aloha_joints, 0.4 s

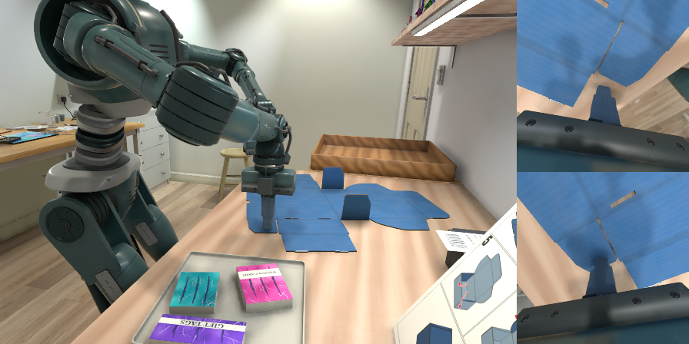R joints 66 44 -94 113 65 -81 -4, 375 -170 21, 0 -5 -100, 97 -24 2, 0. L joints 86 48 -119 115 71 -65 -2, 370 214 21, 1 5 -100, -96 -27 -2, 0. Torso joints 421. Base. Camera 333 -884 345, 2 96 -28, 100 -2 2
[1.503, 0.843, -2.076, 2.010, 1.245, -1.140, -0.037, 0.00, 1.156, 0.773, -1.643, 1.969, 1.130, -1.409, -0.075, 0.00, 0.421, 0.000, 0.000, 0.000]

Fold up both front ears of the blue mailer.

[1.492, 0.799, -2.096, 1.986, 1.235, -1.116, -0.002, 0.00, 1.131, 0.761, -1.655, 1.936, 1.106, -1.381, -0.084, 0.00, 0.420, 0.000, 0.000, 0.000]
